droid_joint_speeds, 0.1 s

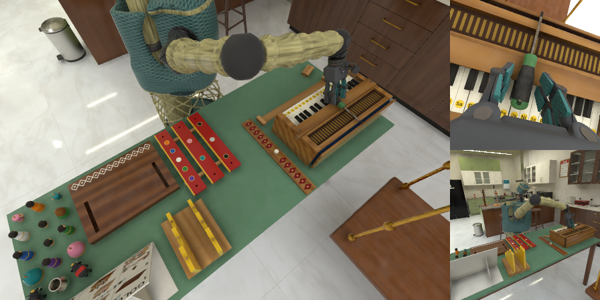R joints 132 37 49 106 92 74 102, 790 -234 163, 33 -29 -90, -66 -75 0, 52. Torso joints 456. Base. Camera 481 -998 890, -12 47 -87, 97 23 -1

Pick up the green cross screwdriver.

[0.11, -0.18, -0.20, 0.27, -0.66, 0.05, 0.56, 0.53, 0.000, 0.000, 0.000, 0.00]
